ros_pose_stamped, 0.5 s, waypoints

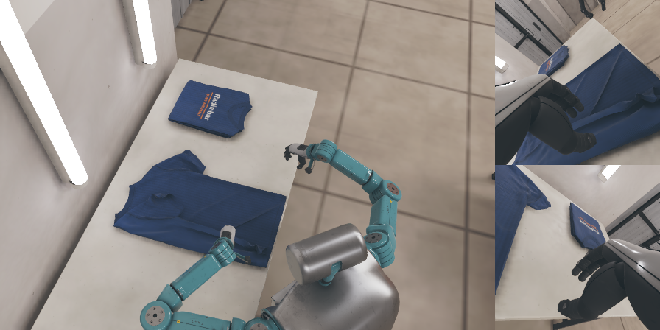R 600 -340 153, 8 1 -100, 99 14 8, 45, tips 15 17 124, 21 76 125, 4 77 125. L 449 90 152, 7 -6 -100, -79 61 -9, 40, tips 15 -20 124, 21 -74 125, 4 -74 125. Base. Camera -137 509 1726, 44 -36 -83, -58 -81 4
right_pose: {position: {x: 0.5998, y: -0.3397, z: 0.1529}, orientation: {x: 0.653, y: 0.756, z: 0.032, w: 0.028}}
right_gripper: {position: 0.0446}
right_thumb: {thumb_x: 0.0151, thumb_y: 0.0171, thumb_z: 0.1243}
right_index: {index_x: 0.0211, index_y: 0.0764, index_z: 0.1254}
right_middle: {middle_x: 0.0042, middle_y: 0.0770, middle_z: 0.1255}
left_pose: {position: {x: 0.4488, y: 0.0904, z: 0.1523}, orientation: {x: -0.438, y: 0.898, z: -0.041, w: 0.018}}
left_gripper: {position: 0.0395}
left_thumb: {thumb_x: 0.0152, thumb_y: -0.0197, thumb_z: 0.1243}
left_index: {index_x: 0.0215, index_y: -0.0743, index_z: 0.1254}
left_middle: {middle_x: 0.0042, middle_y: -0.0742, middle_z: 0.1253}
base: {forward: 0.0000, left: 0.0000, turn_left: 0.000}

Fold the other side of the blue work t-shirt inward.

right_pose: {position: {x: 0.5995, y: -0.3398, z: 0.1531}, orientation: {x: 0.653, y: 0.756, z: 0.032, w: 0.028}}
right_gripper: {position: 0.0449}
right_thumb: {thumb_x: 0.0150, thumb_y: 0.0172, thumb_z: 0.1243}
right_index: {index_x: 0.0209, index_y: 0.0767, index_z: 0.1259}
right_middle: {middle_x: 0.0042, middle_y: 0.0769, middle_z: 0.1255}
left_pose: {position: {x: 0.4488, y: 0.0907, z: 0.1514}, orientation: {x: -0.438, y: 0.898, z: -0.040, w: 0.018}}
left_gripper: {position: 0.0399}
left_thumb: {thumb_x: 0.0151, thumb_y: -0.0198, thumb_z: 0.1243}
base: {forward: 0.0090, left: -0.1067, turn_left: 0.182}
